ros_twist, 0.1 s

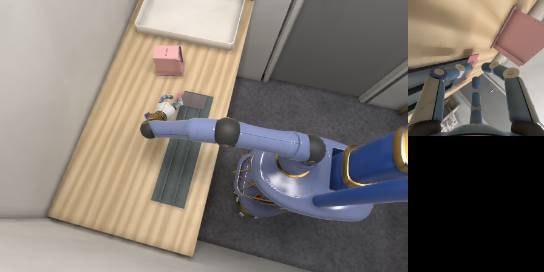R 641 -145 64, -9 -81 -58, -6 -58 81, 26, tips 0 -21 146, 18 10 146, -18 11 147. Base. Camera 370 314 1106, 9 -30 -95, -97 -24 -1

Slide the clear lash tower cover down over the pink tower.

twist: {linear: {x: 0.003, y: -0.009, z: -0.037}, angular: {x: 0.01, y: 0.01, z: -0.06}}
gripper: {position: 0.026}
thumb: {thumb_x: 0.000, thumb_y: 0.000, thumb_z: 0.000}
index: {index_x: 0.000, index_y: 0.000, index_z: 0.000}
middle: {middle_x: 0.000, middle_y: 0.000, middle_z: 0.000}
cmd_vel: {linear: {x: 0.000, y: 0.000}, angular: {z: 0.00}}
